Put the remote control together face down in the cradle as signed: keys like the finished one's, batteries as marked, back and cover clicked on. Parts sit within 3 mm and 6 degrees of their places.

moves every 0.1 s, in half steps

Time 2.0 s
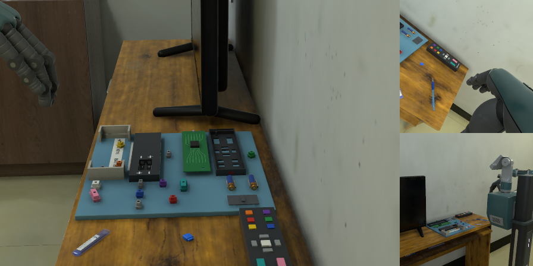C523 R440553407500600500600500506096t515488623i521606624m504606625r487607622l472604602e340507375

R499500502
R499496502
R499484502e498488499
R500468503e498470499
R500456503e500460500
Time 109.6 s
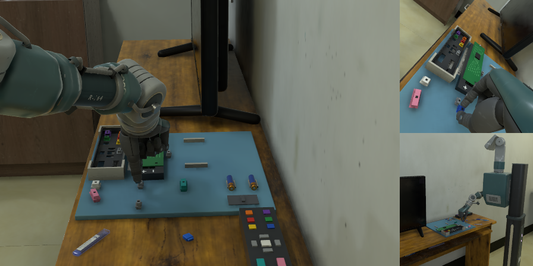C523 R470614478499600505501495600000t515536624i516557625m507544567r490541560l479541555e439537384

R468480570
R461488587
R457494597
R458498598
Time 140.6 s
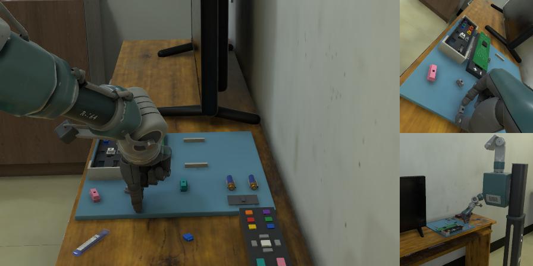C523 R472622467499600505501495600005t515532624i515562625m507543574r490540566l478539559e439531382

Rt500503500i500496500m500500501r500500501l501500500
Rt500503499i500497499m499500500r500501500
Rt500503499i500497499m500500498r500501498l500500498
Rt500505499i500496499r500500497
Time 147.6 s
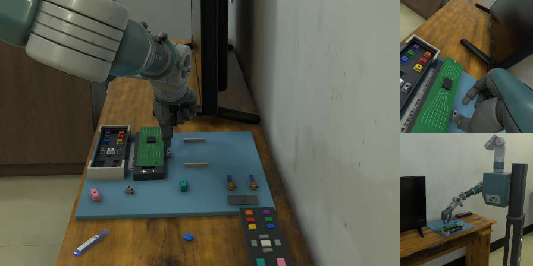C523 R482615516500600506508494600008t515530624i516564625m506544574r490540566l478539560e463537416

R499530502
R497534500
R497526500
R497516500
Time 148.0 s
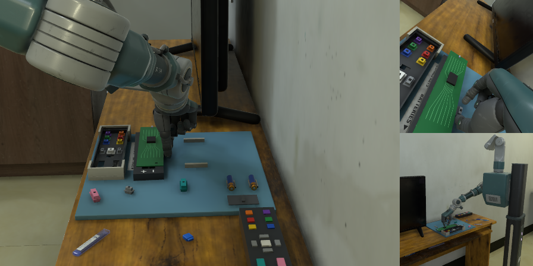C523 R483621516500600506508494600010t515529624i516564625m506544574r490540566l478539560e462541418

hold
hold
hold
Rt500504500i500496500
hold
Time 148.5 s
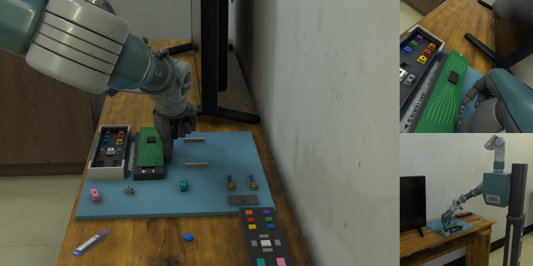C523 R483622516500600506508494600007t515531624i516563625m506544574r490540566l478539560e462541418

Rt500504500i500496500
Rt500501500
Rt500504499i500495499m500500498r500501498l501500498
Rt500499500i500499500m500500501r500501500l501500500
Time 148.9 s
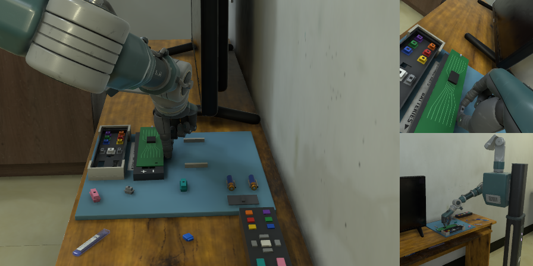C523 R483622516500600506508494600003t515534624i516560625m506544573r490540565l479539559e462541418

Rt500504499i500496499m500500499r500500499l500500499
Rm500500497r500500498l500501498
R497496500i501496499r500500497l500500497
R497490500m500500497r500500497l501500497
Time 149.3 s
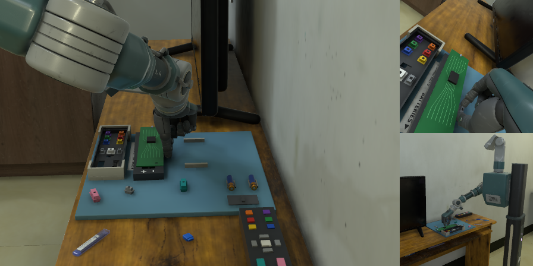C523 R482622516500600506508494600002t515534624i516558625m506544571r490541563l479539557e462541418

R499488502t501504499m500500497r500500497l500501498
Rr500501498
Rm500500498l500501499
hold
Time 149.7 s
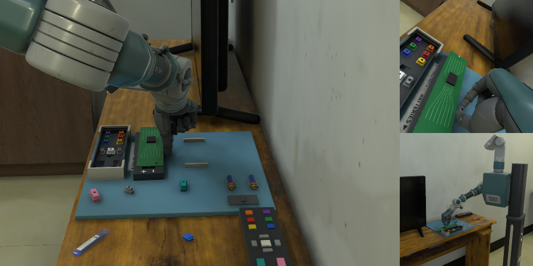C523 R483621516500600506508494600002t515534624i516558625m506544568r490541560l478541555e462540418

hold
R497480500
R496462499498502499500
R488458499498512499500
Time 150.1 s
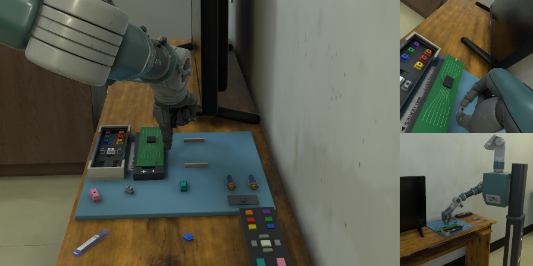C523 R482616516501600505509495599002t515534624i516558625m506544568r490541560l478541555e462539417

R480470498500524500500
R470482498500538500500e481524475
R463488496500550500500e469552474
R461494497500556500500
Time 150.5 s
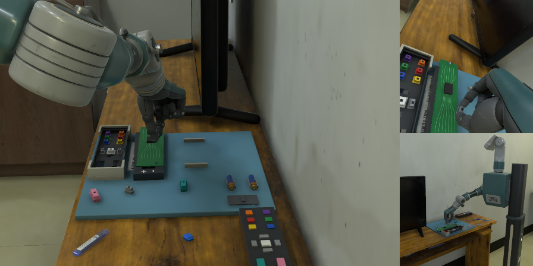C523 R476612515502600505537495593002t515534624i516558625m506544568r490541560l478541555e459542412

R462496495500558500500
R461500497500560500500
R461500497500560500500
R461500497498558499500
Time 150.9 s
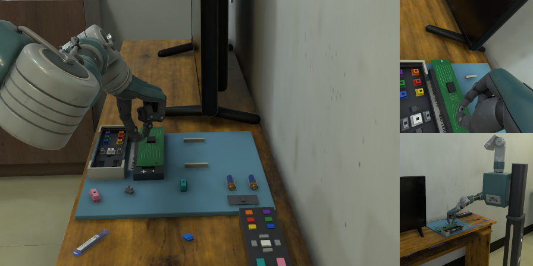C523 R468612514504600504572495569002t515534624i516558625m506544568r490541560l478541555e453555412

R461500497498558499500e486550537
R461500497500560500500e486550544
R459502496500558500500e484550550
R458502497498556499500
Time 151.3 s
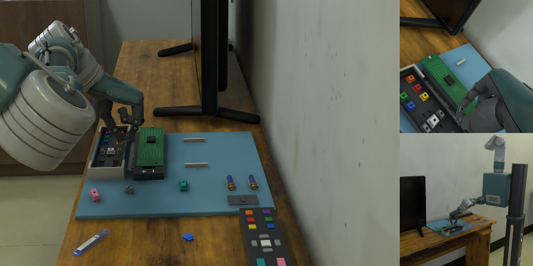C523 R461612513506600502594494534002t515534624i516558625m506544568r490541560l478541555e449566420

R460504499497554500500
R464508499497548500500
R472512498497540500500
R481518499497526500500
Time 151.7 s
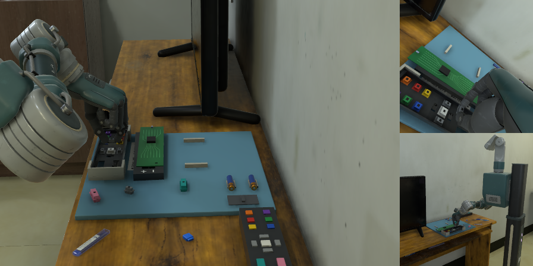C523 R455613512506600500600494505002t515534624i516558625m506544568r490541560l478541555e444576431

R490522500500514500500
R494518501500504500500
hold
hold
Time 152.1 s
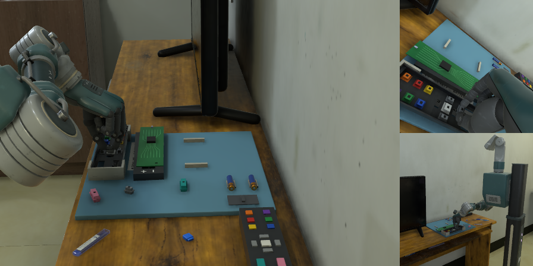C523 R453616512506600499600494499002t515534624i516558625m506544568r490541560l478541555e442578432

hold
R498510503497500500500e504498505
R497520505496502502500e501500508
R497516505
hold
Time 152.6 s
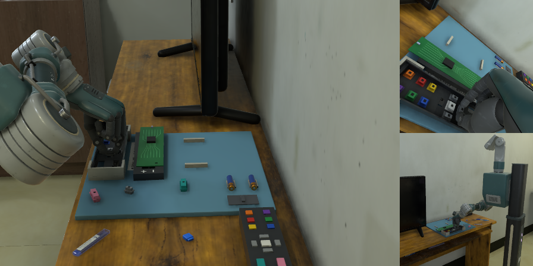C523 R453619512505600497600495498002t515534624i516558625m506544568r490541560l478541555e442578433

hold
hold
Rt501502500i500498500
Rt500501500i500499500
Rt500499500i500501500
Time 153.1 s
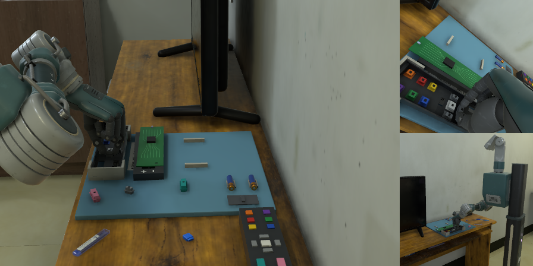C523 R453619512505600497600495498002t516534624i516559626m506544568r490541560l478541555e442578433

Rt500498500i500502500
Rt500497500i500503500
hold
Ri500503500m500500502r500500502l500500502
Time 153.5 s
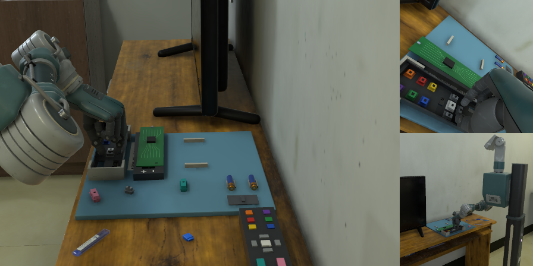C523 R453619512505600497600495498006t516531624i516561626m506544568r490541560l478541555e442578433

Ri499502500m500499504r500499503l500498503
Rt500499500i499502500r500498503
Rm500499503r500499503l501499503
R497488500m500500502
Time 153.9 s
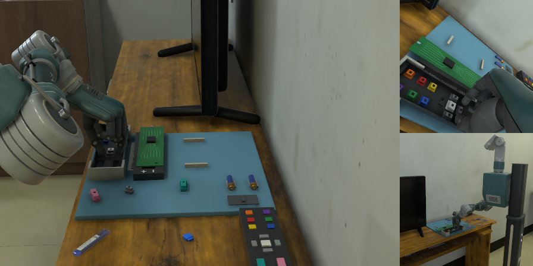C523 R453619512505600497600495498008t515530624i515564626m506543572r490540564l478539558e442578433

R497468500m500500502
R502454490500504500500m500501502r500500501l500500501
R511456471500512500500
R518470449498522499500e509484470
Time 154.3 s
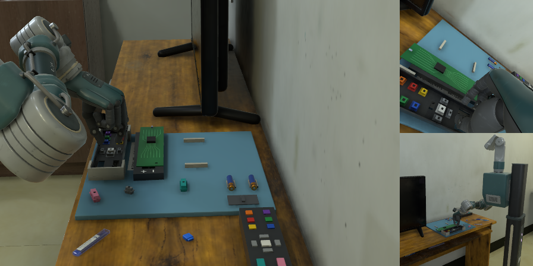C523 R454612510505600497600495494008t515530624i515564626m506544574r490540566l479539560e443577432

R524484434501530498500e540446460
R528492422501536498500e564414454
R532498412500538497500e553414449
R531504414498538499500e525436447
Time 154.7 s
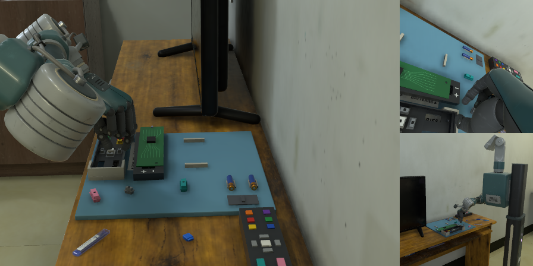C523 R461609494506600497595493471009t515530624i515564626m506544574r490540566l479539560e453563423

R528510422500536500500e503460446
R522516437500530500500e492482455
R515524461500518500500e488498472
R507526483498510499500e490506486
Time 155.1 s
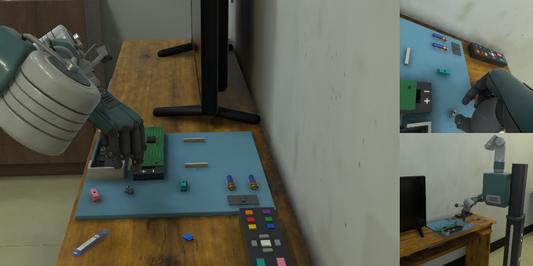C523 R466613480505600496587493451009t515530624i515564626m506544574r490540566l479539560e452558414

R502516494e496502495
Re498500496
hold
hold
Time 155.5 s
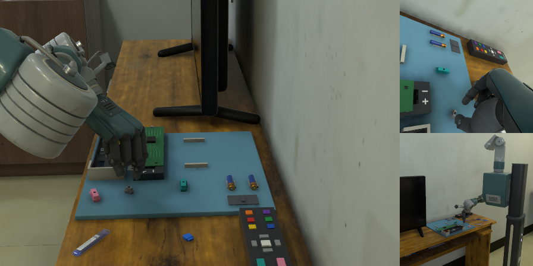C523 R466615479506600495586493450009t515530624i515564626m506544574r490540566l479539560e451559414

R497516500t500499500
R497532500
R497534500502500501500
R499526502
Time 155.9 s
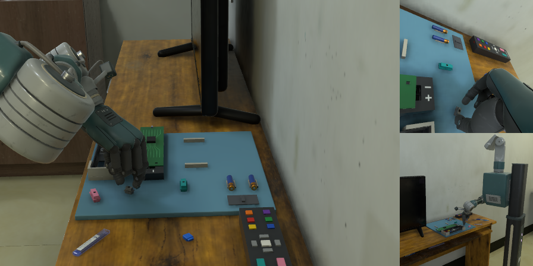C523 R466620479505600495586493450009t515529624i515564626m506544574r490540566l479539560e450561414

R499514502500500500500
hold
hold
hold
Rt499505500i500495500
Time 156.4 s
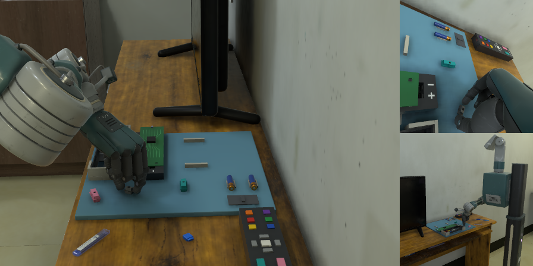C523 R466622479505600495586493450009t515529624i515564626m506544574r490540566l479539560e450561414

R498500499
Rt500504500
Rt501503499i501495499m500500499l500500499
Rt501504499i501494498m500500497r500501498l500500498
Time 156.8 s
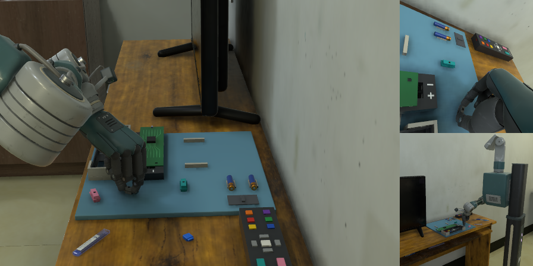C523 R466622479505600496586493450003t515533624i516559626m506544574r490540566l479539559e450561414

Rt500505499r500500497l501500497
Rm500500497r500500497
Rm500500497r500500497l501501498
Rm500500497l500501498
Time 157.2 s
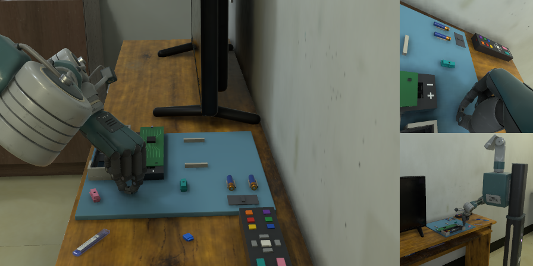C523 R466622479505600496586493450002t515534624i516558625m507544570r490540562l479539556e450561414

Rt501504499m500500497r500501498
hold
hold
R497496500
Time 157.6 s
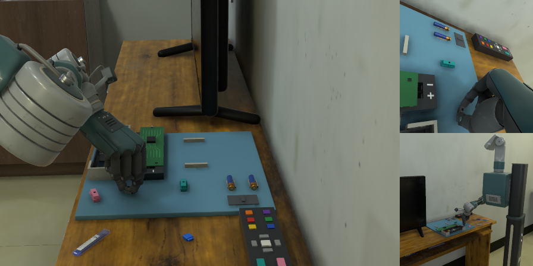C523 R466622479505600496586493450002t515534624i516558625m507544567r490541561l479540555e450561414

R497490500
R499488502
hold
hold
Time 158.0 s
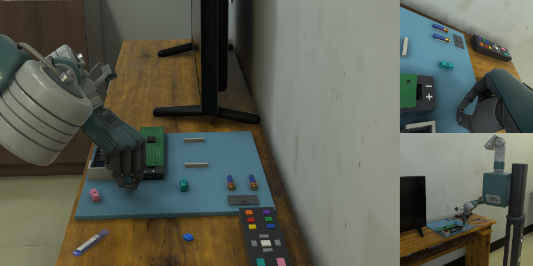C523 R466620479505600496586493450002t515534624i516558625m507544567r490541561l479540555e450561414

hold
R497482500
R498464503500498500500e511484498
R495460514500494500500
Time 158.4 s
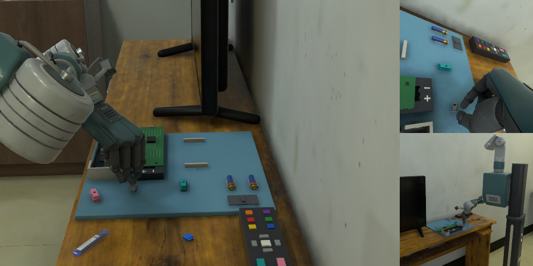C523 R466617479505600496587493450000t515537623i516555624m507544567r490541561l479540555e451559413

R488468531500490500500t499497501i499505502m500500503r500500502l500500502
R482480551500484500500
R485490543500486500500i499504501
Rt500499500m500500502r499500502l500500502
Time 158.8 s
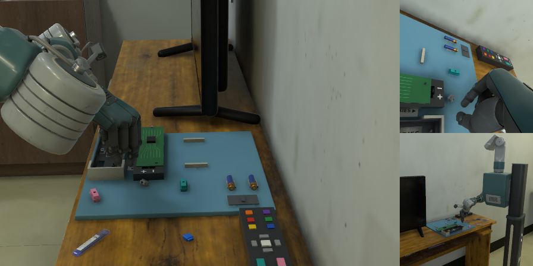C523 R463612487505600496591494458002t515535624i516559626m507544570r491541563l479540557e453560419

Rm500500502
R497500500m500500502r500500502l500500502
Rm499500502r500500502
hold
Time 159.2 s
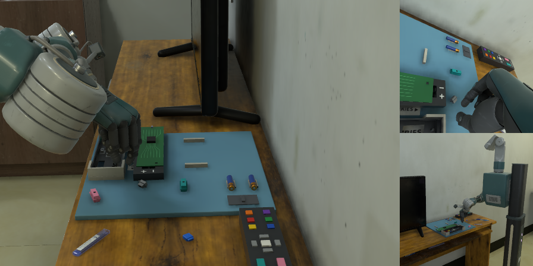C523 R463612487505600496591494459002t515534624i516559625m507544572r490541565l478540559e453560419

Rm500500502r500499501l501499501
hold
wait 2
R503502495517508493500t500497500i500503500
R510504490539516483500t500494500i499506500
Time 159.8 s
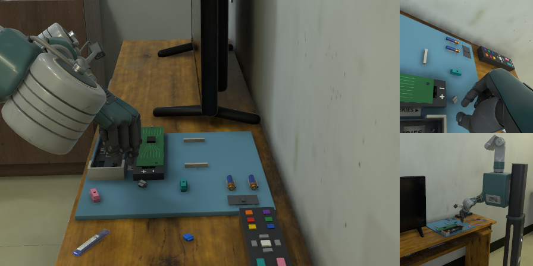C523 R464612488507600500590494457003t515534624i516560625m506544574r490540566l479539560e453560418

R513510482554522475500t500494500
R515512481562526467500e449502423
R514514483562526463500i500502500e448504435
R514514488555524463500e442518450
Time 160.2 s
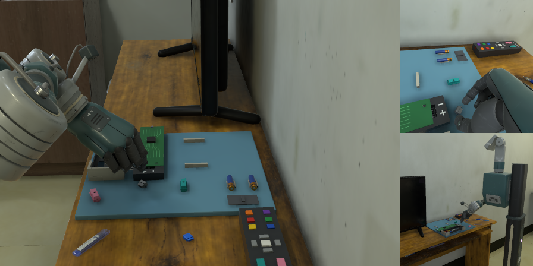C523 R468615485530588537580497440011t515528624i515565625m507544574r490540566l479539560e443561403

R509512491542520471500e442530467
R505508493529514479500e452528478
R502504497514506488500e472516488
R500502500503502495500
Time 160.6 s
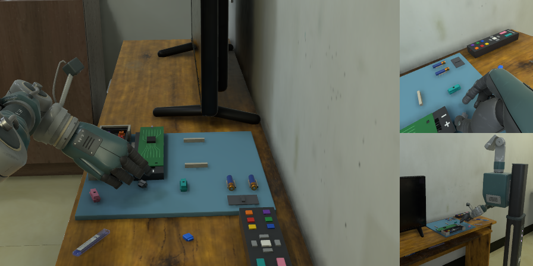C523 R470616484547572551574500432012t515528624i515565625m507544574r490540566l479539560e434566398

hold
R499498502
hold
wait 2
R500498500
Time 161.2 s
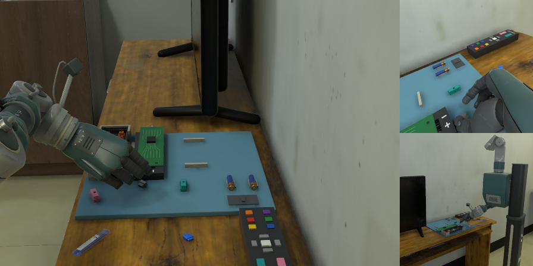C523 R470616484548571551573500432012t515528624i515565625m507544574r490540566l479539560e433567398

hold
hold
hold
R496516502501504498500e483516503
R494534501504508498500e470530508
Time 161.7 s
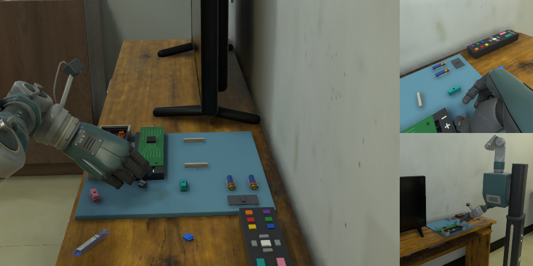C523 R471617484549571551573499431012t515528624i515565625m507544574r490540566l479539560e432568398

R494538501504508498500e468530507
R497530500e478520504
R499518502e488510499
hold
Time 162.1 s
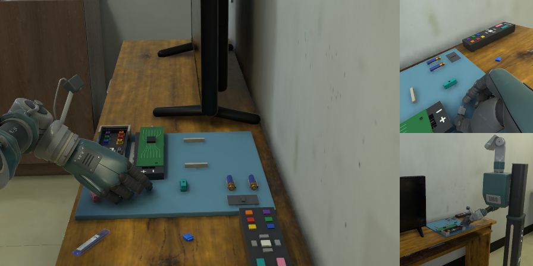C523 R470623484551570551570500429011t515528624i515565625m507544574r490540566l479539560e428572399

hold
hold
R499502502497494500500
R499502502496490502500e494494488
hold
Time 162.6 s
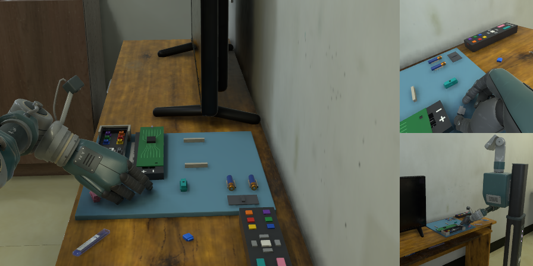C523 R470623484549570551573499431011t516528624i515565625m507544574r490540566l479539560e427572398

hold
Rt498500501
Ri499501500
Rt499502500i500498500
R499504502t499506500i500495500
hold
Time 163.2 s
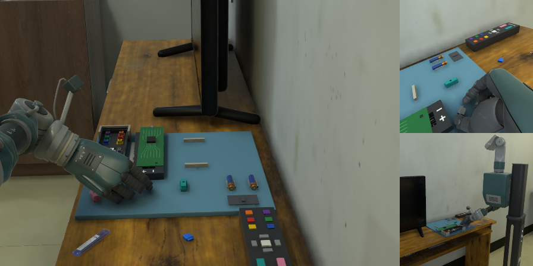C523 R470623484548571552573500432009t516531625i515565626m507544574r490540566l479539560e427572398

R498504503i500494500
Rt500505498i501494498m500500499r500500499l500500499
Rt499505498i501493498m500500497r500501498l500500498
Rr500500497
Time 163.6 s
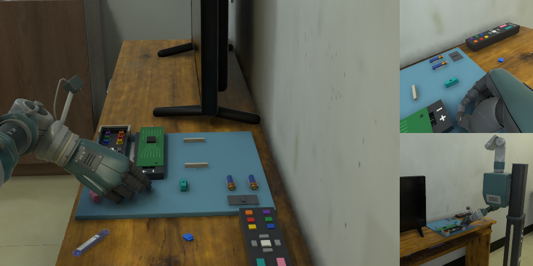C523 R470623484548571552573499432003t516535624i516561625m507544573r490540565l479539558e427572398

Rm500500497r500500497l500501498
Rr500501498l500501498
Rm500500498
R497498500
R497492500
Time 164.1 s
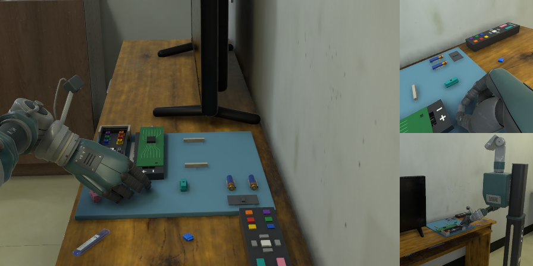C523 R470623484548571552573500432003t515535624i516561625m507544570r490541562l478540556e427572398

hold
R499494502
hold
Rt501504499r500500499
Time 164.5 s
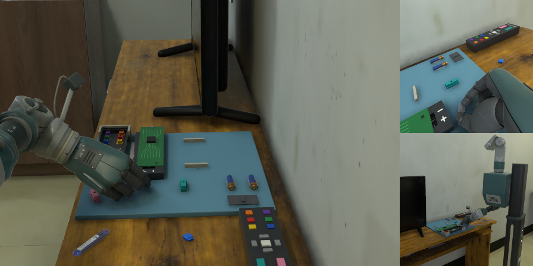C523 R470622484548571552573500432003t515535624i516561625m507544570r490541562l478540556e427572398

R497496500
R497480500
R497462500497498500500
R500456500491488506500
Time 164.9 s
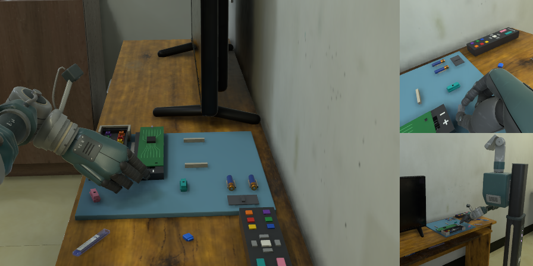C523 R470617484547572551574499433003t515535624i516561625m507544570r490541561l478540556e427571397

R503462500484476513500
R506474499475462519500
R506484502466454520500e536440476
R506490502462452520500e538444485
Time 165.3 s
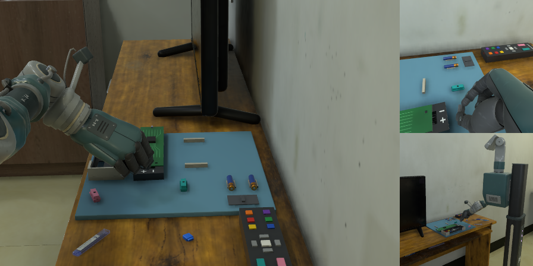C523 R470613484523586545590499456003t515535624i516561625m507544570r490541561l478540556e433561393

R503494502461452517500e535454492
R502496501459450513500
R502496501457450509500
R502498504455452505500
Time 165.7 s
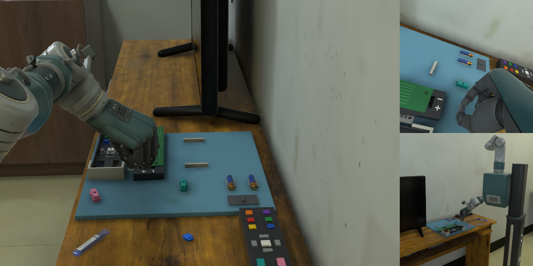C523 R471613483503598521599499489003t515535624i516561625m507544570r490541561l478540556e440553393

R501498506454452502500
R498498506457450499500
R498498503457450495500e530482523
R495500504458452490500
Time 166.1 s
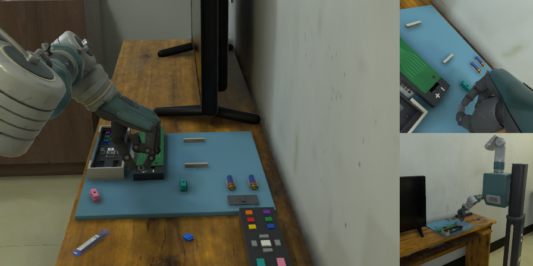C523 R471613482503600491597500525003t515535624i516561625m507544570r490541561l478540556e446550398

R495502504458452487500
R493502503458452483500
R493502500460452480500
R490502500464450475500
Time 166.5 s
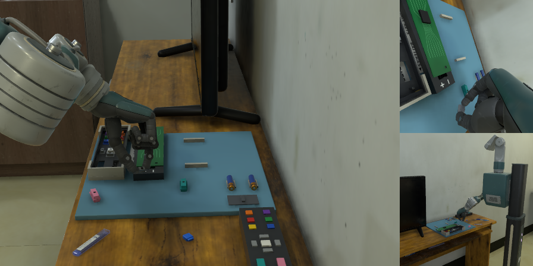C523 R471613482522592467582500557003t515535624i516561625m507544570r490541561l478540556e451550403

R491502499466450472500e508492506
R491504499469452471500
R492506497472456471500
R491510496478460472500
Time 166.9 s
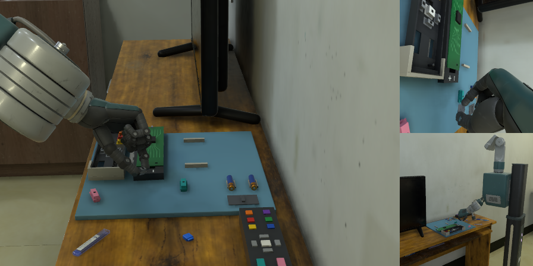C523 R471613481553576461559500581003t515535624i516561625m507544570r490541561l478540556e452549404

R492512497484468477500
R494516498491480484500
R497520500496490492500
R498514499
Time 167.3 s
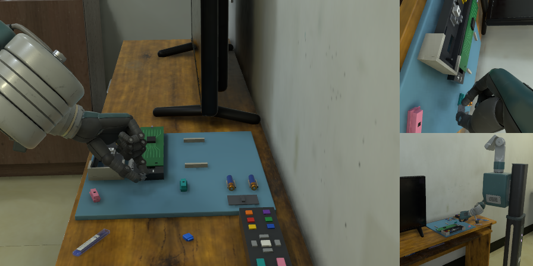C523 R470616480564568465548500588003t515535624i516561625m507544570r490541561l478540556e450550403

hold
R497500500500500500500
hold
R499500502501500498500
R500502500508502499500
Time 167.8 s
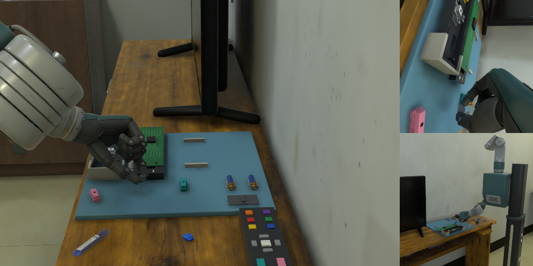C523 R470617480565568466547499588003t515535624i516561625m507544570r490541561l478540556e450551403

R498506499514502500500e492496487
R497510498517504500500
R498514499516502499500
R498518499510502500500
